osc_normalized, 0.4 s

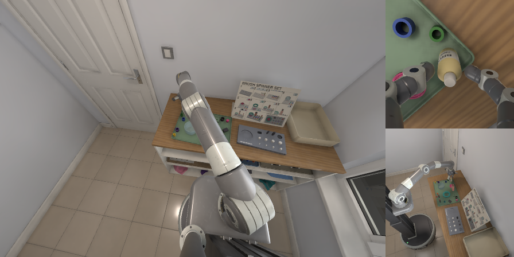R 749 325 928, 3 2 -100, 82 57 4, 42, tips 0 -33 176, 30 122 159, 0 31 178, -30 125 157. Base. Camera 11 166 1723, 56 7 -83, 13 -99 0

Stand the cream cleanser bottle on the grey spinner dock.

[0.001, -0.001, -0.021, 0.000, 0.000, 0.000, 0.67, 0.000, 0.032, 0.000, 0.000, 0.000, 0.000, 0.000, -0.035, 0.000, 0.000, 0.000, 0.000, 0.000, 0.000, 0.000]
